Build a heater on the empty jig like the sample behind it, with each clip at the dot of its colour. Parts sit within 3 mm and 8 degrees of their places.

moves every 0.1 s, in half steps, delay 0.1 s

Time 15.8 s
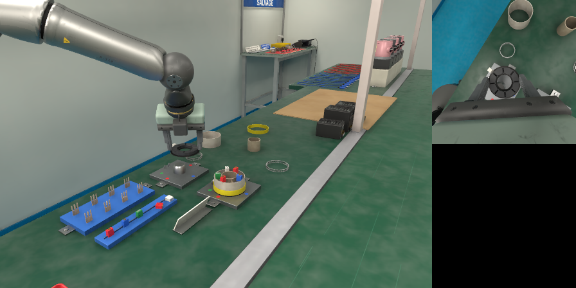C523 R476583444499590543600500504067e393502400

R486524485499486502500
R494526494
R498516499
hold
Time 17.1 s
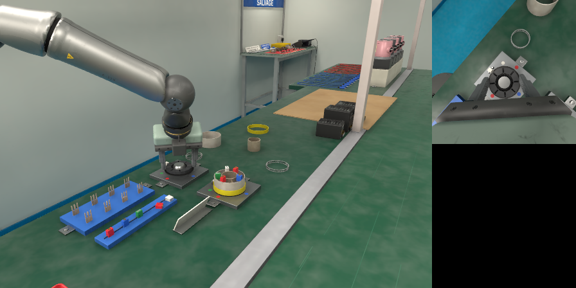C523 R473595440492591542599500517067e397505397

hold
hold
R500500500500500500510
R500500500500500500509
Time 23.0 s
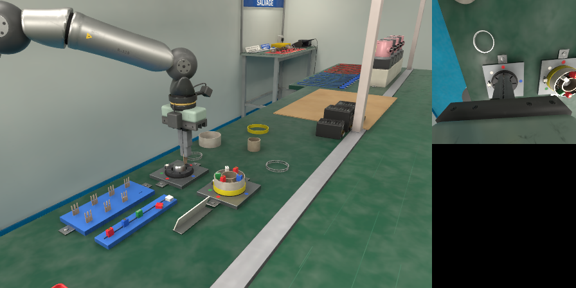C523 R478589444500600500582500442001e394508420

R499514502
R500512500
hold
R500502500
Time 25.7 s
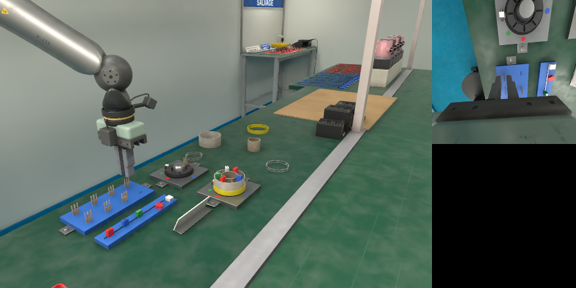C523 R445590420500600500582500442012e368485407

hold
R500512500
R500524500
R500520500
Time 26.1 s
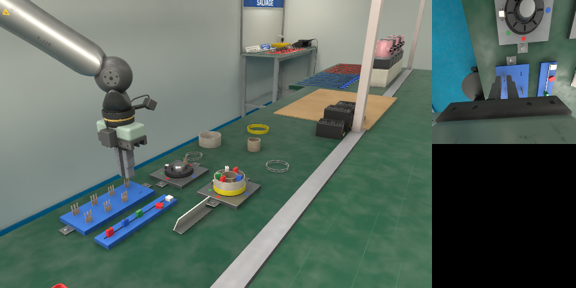C523 R445591420500600500582500442012e369485407

R500508500
hold
R500500500500500500488
hold
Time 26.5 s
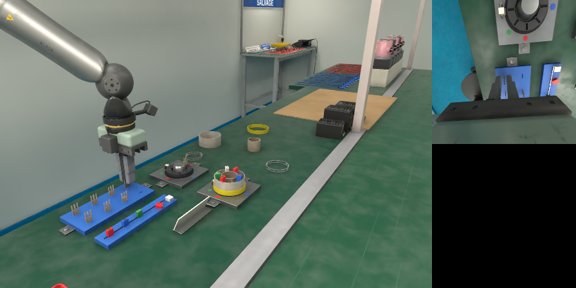C523 R445594420500600500582500442012e370486408

hold
hold
R500498500
R500484500500496500500
R502468501500488500500
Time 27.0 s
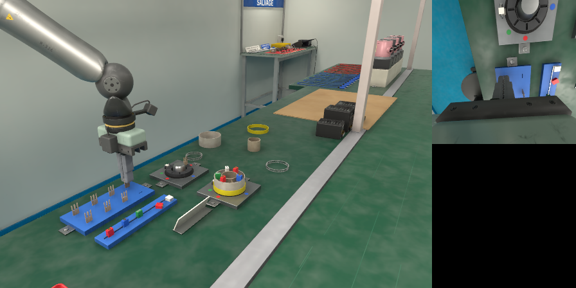C523 R445593420500600500582500443001e370486408

R505460504500476500500
R510460508500468500500
R519466517500466500500
R531474532500468500500
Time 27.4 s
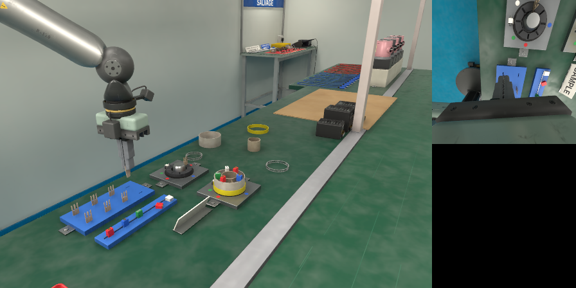C523 R447585421500600500591500460001e367485406

R550486551500468500500
R566494565500466500500
R575500572500464500500
R575502572500462500500
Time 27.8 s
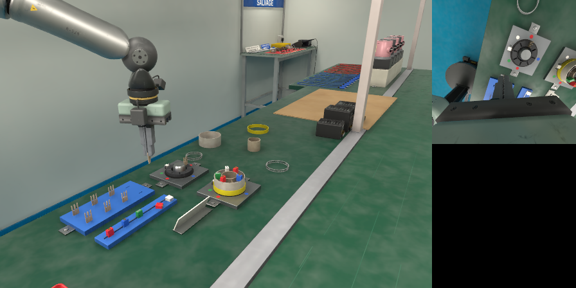C523 R459582433500600500599500485001e375490410

R563514562500464500500
R548526546502468501500
R527530526503474499500
R511530510501482498500
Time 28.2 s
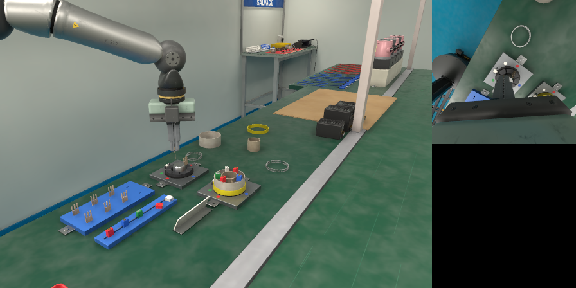C523 R472586445499600500599501511001e389501416

R501518503501492498500
hold
R500500500
R500500500500500500500
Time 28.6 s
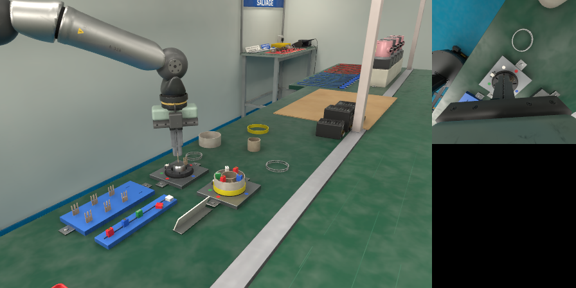C523 R472589446500600500599500517001e391503416

hold
R500504500
R502512501
R500514500
R500512500
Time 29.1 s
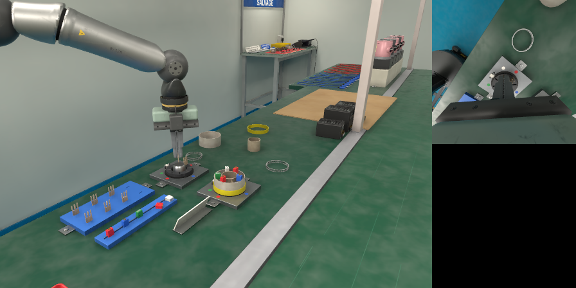C523 R472590446500600500599500517001e391504416

R500508500
hold
hold
hold
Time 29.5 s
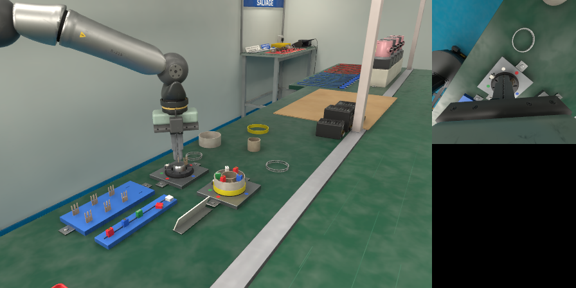C523 R472592446500600500599500517001e392504416

hold
R500500500500500500511
hold
hold
hold
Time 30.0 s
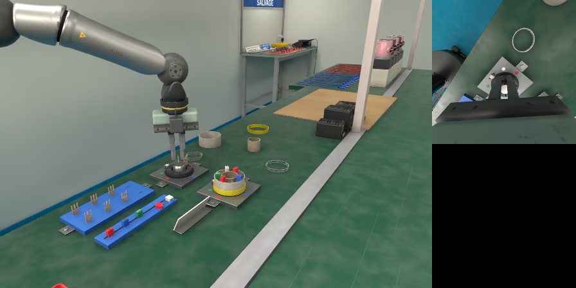C523 R472592446500600500599500517012e392504416

R500494500
R500480500
R496472492500506500500
R491476482500516500500
R480486466500524500500
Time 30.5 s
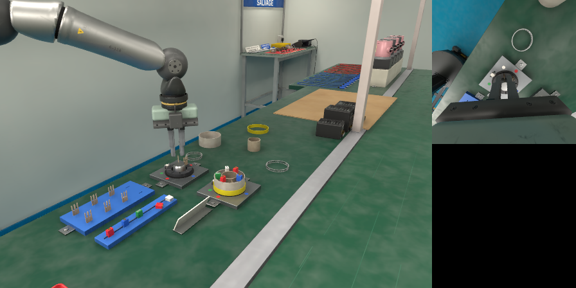C523 R472588445500600500599500515012e390503416

R466496444500530500500
R459498429500532500500
R456500424499532502500
R455500423499534502500
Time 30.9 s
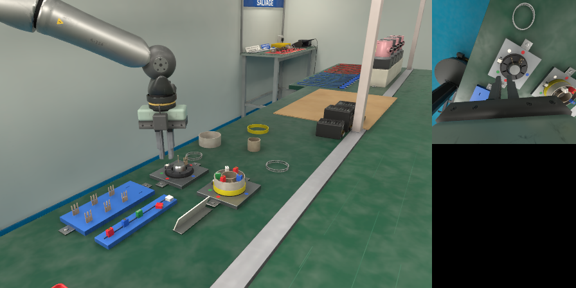C523 R465586434500600500600500494012e383495411

R455500423500534500500
R456500424500534500500
R458500424500534500500
R461502434499530502500
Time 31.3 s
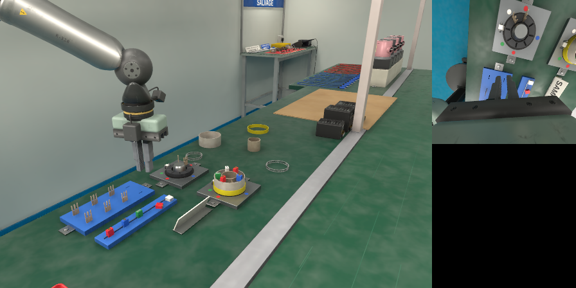C523 R455586417500600500595500468012e374488405

R468506447499524502500
R480512466500522500500
R490518480500524500500
R496516492500518500500
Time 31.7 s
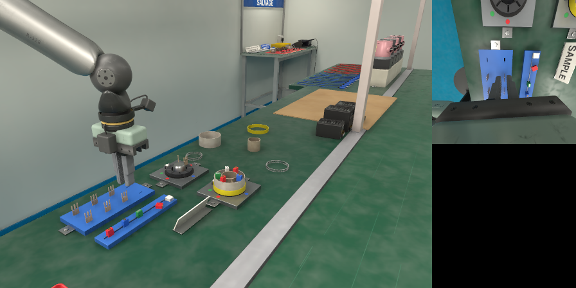C523 R448588405500600501586500449012e369485401

R499510497
R500502500
hold
hold
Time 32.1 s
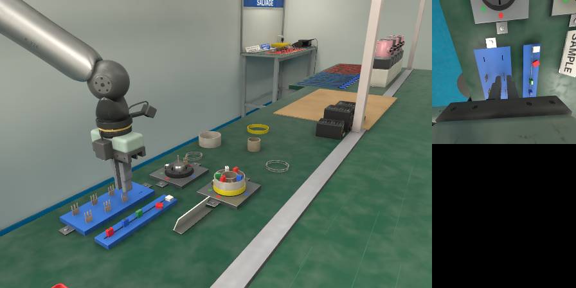C523 R448590404500600501582500442012e370485402

R500512500
R502524501
R502520501
hold
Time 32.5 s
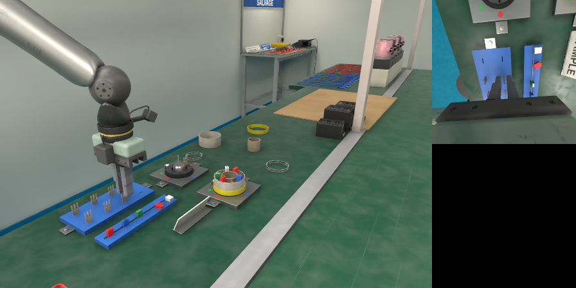C523 R448593404500600500582500442012e371486402

hold
R500500500500500500488
hold
hold
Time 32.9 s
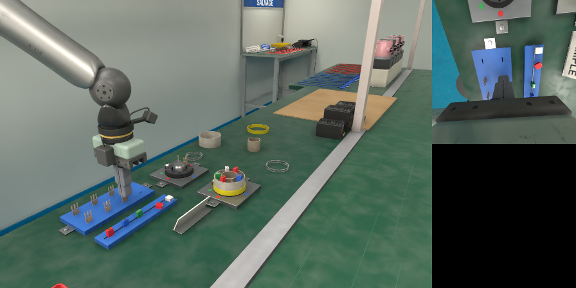C523 R448594404500600500582500442000e372486402

hold
R500498500
R500486500500496500500
R500470500500490500500
R501464503500480500500
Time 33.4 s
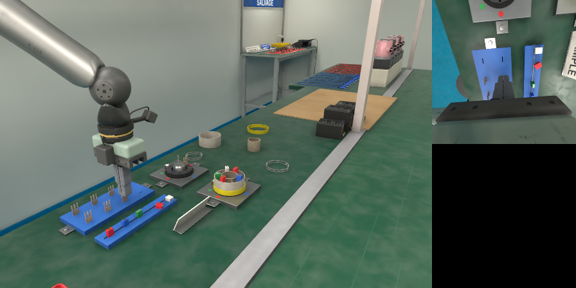C523 R448593404500600500582500443001e371486402

R504464508498470499500
R506468515500466500500
R509474518500464500500
R512484521499464502500
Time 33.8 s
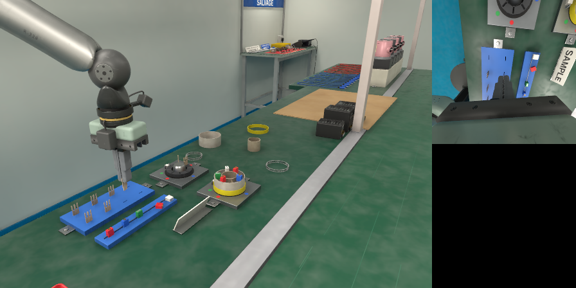C523 R448585406500600500592500461001e368484401

R513490530499466502500
R518494534500466500500
R519496538501466498500
R519500538500466500500
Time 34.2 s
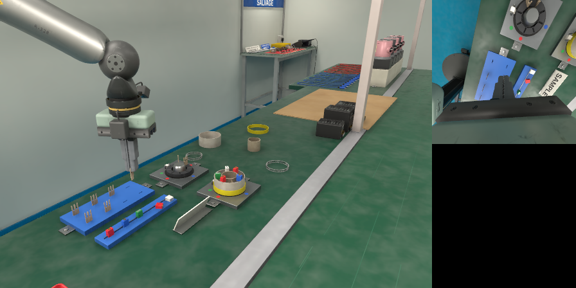C523 R452582412500600500599500488001e370485402

R519502538500466500500
R521500539500464500500
R520500541500464500500
R520500541501466498500
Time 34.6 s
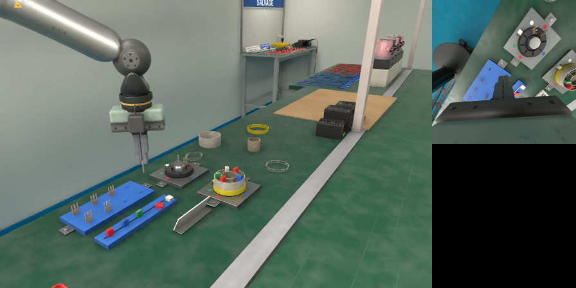C523 R456582420500600500599500515001e374488404

R519500538501466498500
R521500539500466500500
R521502539500466500500
R519500538500466500500
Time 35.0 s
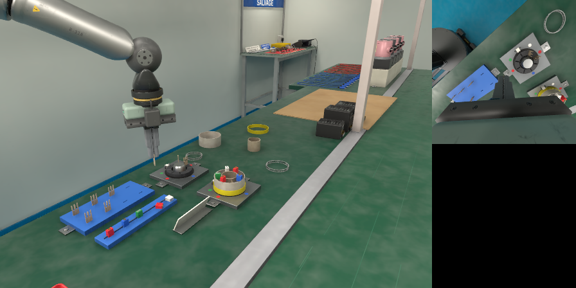C523 R461582429500600500591500540001e379491406

R519500538500466500500
R519504536500464500500
R516508533502466501500
R514514528502468501500
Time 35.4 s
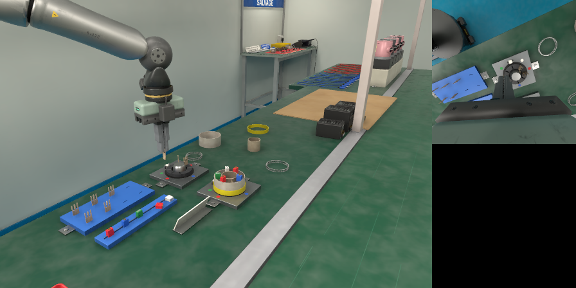C523 R465582437500600500577500564001e384495408

R512524521501470498500
R506528513501476498500
R502526507500484500500
R501516503500492500500
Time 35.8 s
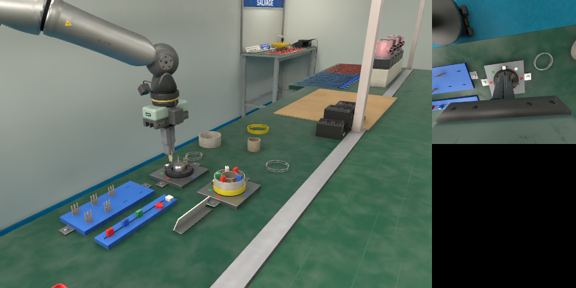C523 R467587442500600500561500579001e388499409

hold
R500500500
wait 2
R500506500
R499512502
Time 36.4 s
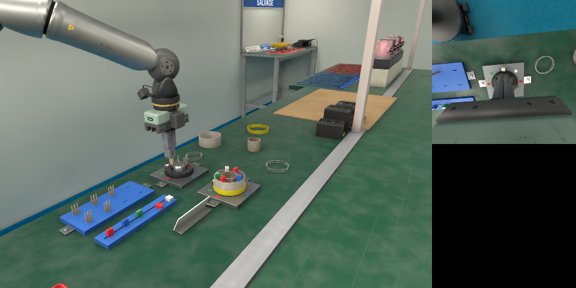C523 R467589443500600500558500581001e389499409

R499514502
R500512500
hold
hold
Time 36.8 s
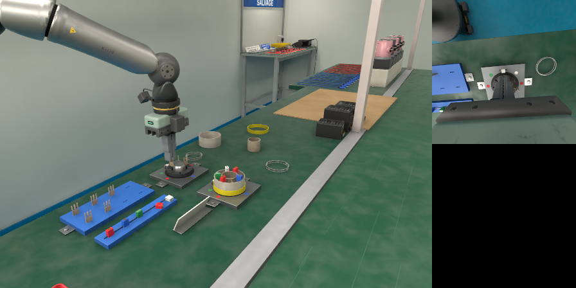C523 R467592443500600500558500581001e390500410

R500502500500500500511
hold
hold
hold
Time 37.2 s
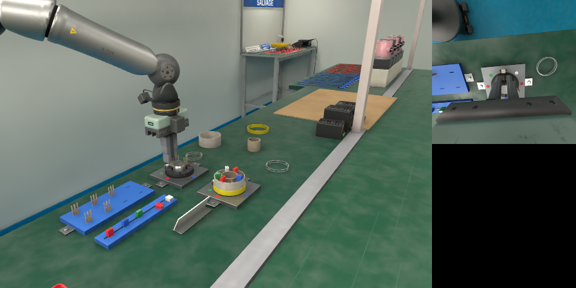C523 R467592443500600500558500581012e390500410

R500496500
R500486500
R498474499500502500500
R494474494500514500500
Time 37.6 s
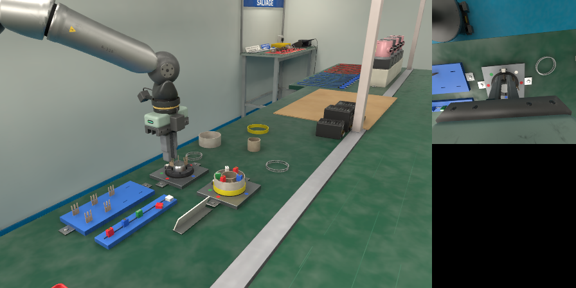C523 R467590443500600500558500581012e389500410

R488482485500526500500
R482490479500532500500
R477496473500534500500
R476500473499536502500
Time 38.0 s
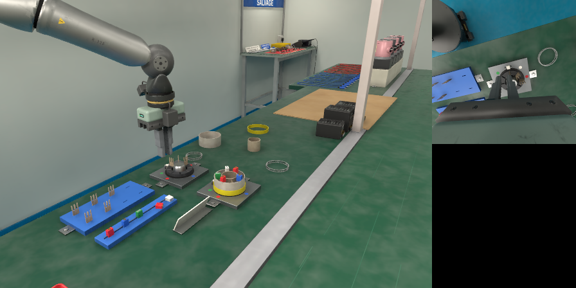C523 R464586439500600500573499568012e386496409

R474502470499536502500
R474500472500534500500
R474500470500534500500
R476500471500534500500
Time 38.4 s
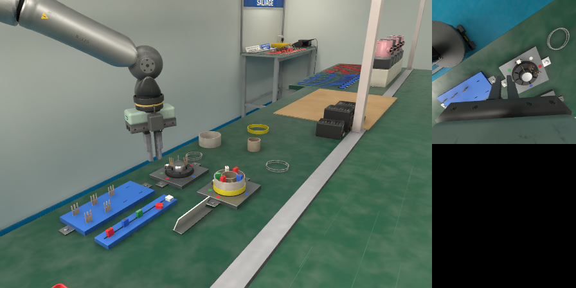C523 R458586433500600500589500546012e380492407

R476502471500534500500
R474500472500536500500
R474500472499536502500
R474500472499534502500
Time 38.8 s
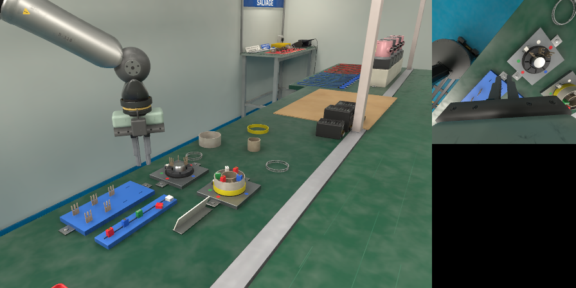C523 R453586426500600500598500520012e375488405

R476500471500534500500
R476500473500534500500
R476500473500534500500
R474502470500534500500
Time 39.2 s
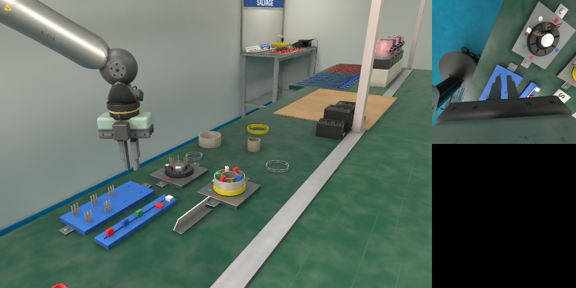C523 R447587420500600500600500493012e370485404

R474500470499534502500
R476500473499534502500
R476500473498534499500
R477504473500534500500
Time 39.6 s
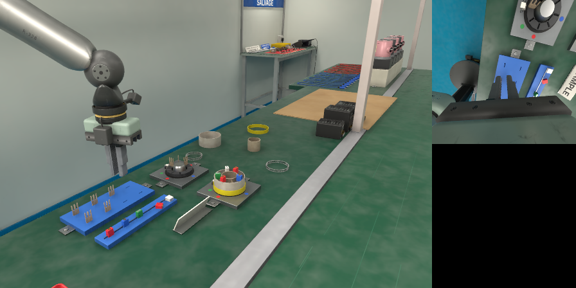C523 R442587414500600500594500467012e365483402

R480508478500534500500
R488516485500530500500
R494518492500524500500
R498514495499514502500
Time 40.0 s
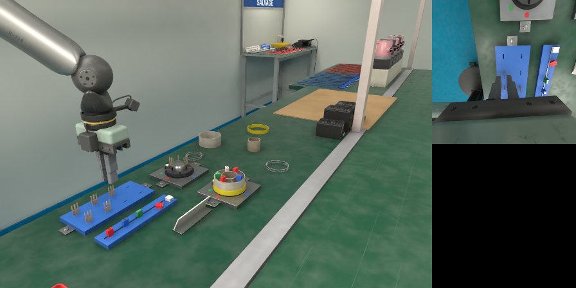C523 R438589410500600500584500445012e362481401

hold
hold
hold
R500512500
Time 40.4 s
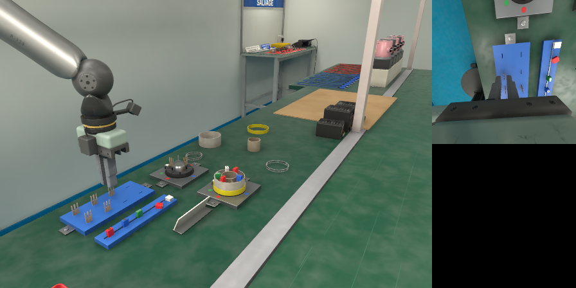C523 R438590409500600500582500442012e363482402

R500524500
R500520500
hold
R500502500
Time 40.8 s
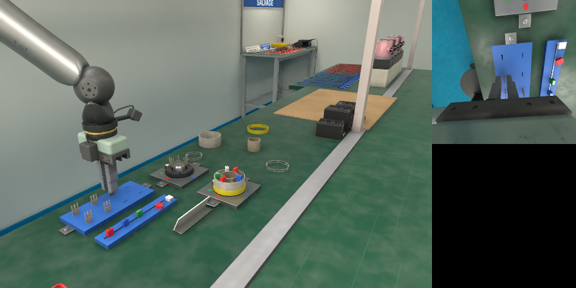C523 R438594409500600500582500442012e364483402

R500502500500500500488
hold
hold
hold
R500496500
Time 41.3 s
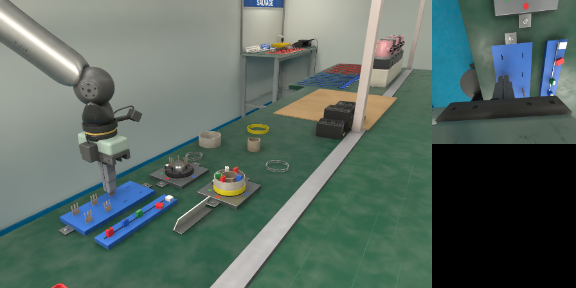C523 R438594409500600500582500442001e365483402

R500482500500506500500
R502466501500512500500
R504458506500522500500
R511458510500532500500
